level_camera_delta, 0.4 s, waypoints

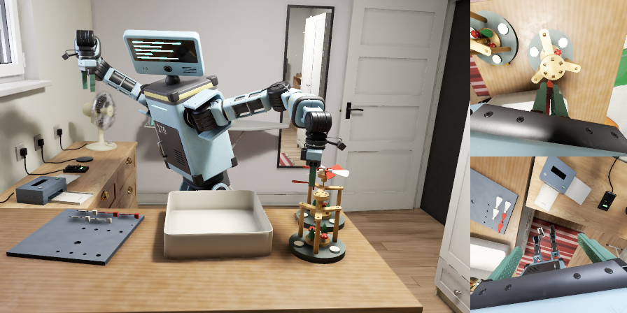R -641 176 1706, 0 100 0, -58 0 82, 110. L 275 419 1225, -1 100 0, -25 0 -97, 10. Base. Camera 666, 1 27 96, 100 -3 0

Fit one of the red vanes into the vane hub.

R500500500 L507499498500500499490 B500500500
